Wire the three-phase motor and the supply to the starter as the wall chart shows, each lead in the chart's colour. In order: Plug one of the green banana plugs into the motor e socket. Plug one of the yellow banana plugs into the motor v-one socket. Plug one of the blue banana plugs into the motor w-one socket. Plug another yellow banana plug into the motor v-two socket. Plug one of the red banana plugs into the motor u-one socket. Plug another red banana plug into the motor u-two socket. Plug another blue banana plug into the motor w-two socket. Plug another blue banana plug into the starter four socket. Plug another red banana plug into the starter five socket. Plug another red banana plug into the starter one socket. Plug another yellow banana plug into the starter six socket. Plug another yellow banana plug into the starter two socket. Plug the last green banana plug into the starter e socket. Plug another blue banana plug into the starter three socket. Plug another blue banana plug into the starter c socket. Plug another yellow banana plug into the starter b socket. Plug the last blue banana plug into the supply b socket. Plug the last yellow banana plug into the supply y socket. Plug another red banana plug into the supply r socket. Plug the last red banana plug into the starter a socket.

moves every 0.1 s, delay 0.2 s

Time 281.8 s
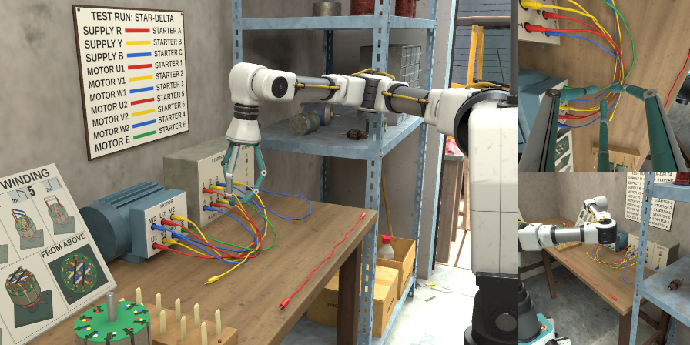C516 R484600540488599499566507425027t500480699i517510699m483510700e575540584

R484518435498485498500e460508474
R485524439498490498500e464511474
R487531448
R490535459499498500500
R494535473
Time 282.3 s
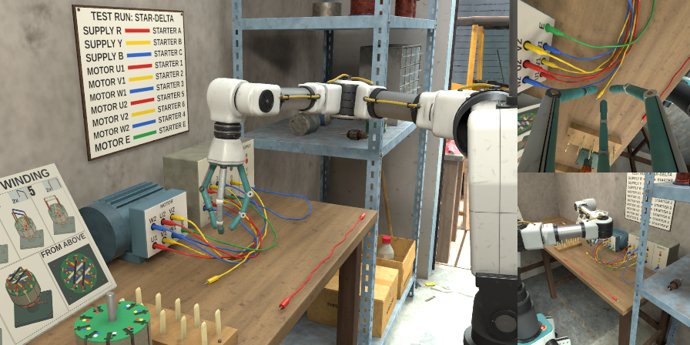C516 R477608511493600494582502443027t500480699i517510699m483510700e557542572

R497529485
R500519493
hold
hold
R500499499
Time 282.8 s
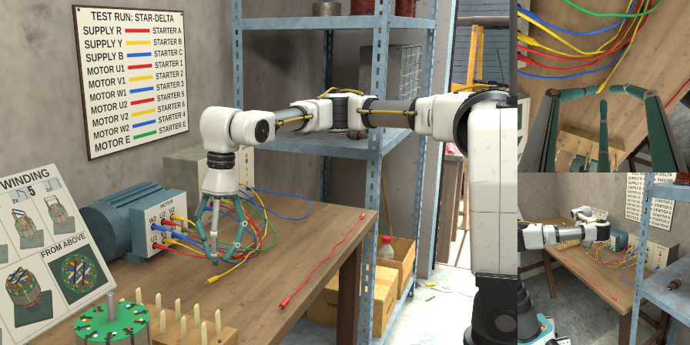C516 R475620502493600493583502444027t500480699i517510699m483510700e550550567

hold
hold
R500508499500497500500t500505500i496498500m504498500
R499517499500495500500
R499526499t500503499i496498499m504498499
R499526498500497500500t500508497i489494496m512493496
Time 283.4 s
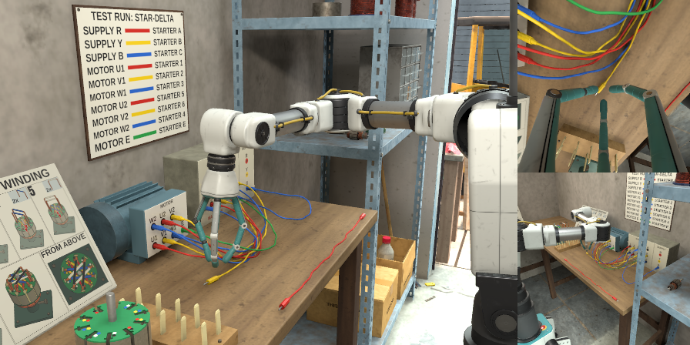C516 R475622502493600493583502445022t500483700i515509699m485509700e550550567

R500523497t500501500i499500500m501500500
R500517497t500499501
R500510498
Rt500499501i502501501
Ri503501502m499500500
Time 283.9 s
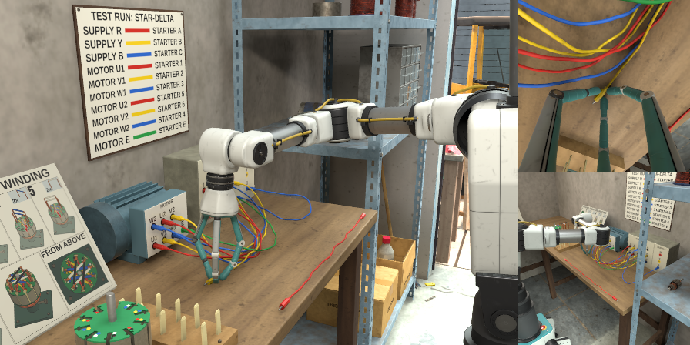C516 R475632502494600493585502448015t500485699i511507698m488507699e550556566

Rt500499501i501500502m502498500
Rt500499500i499498501m504497500
Ri498498501
Rm500500499
Ri498498501m499500500
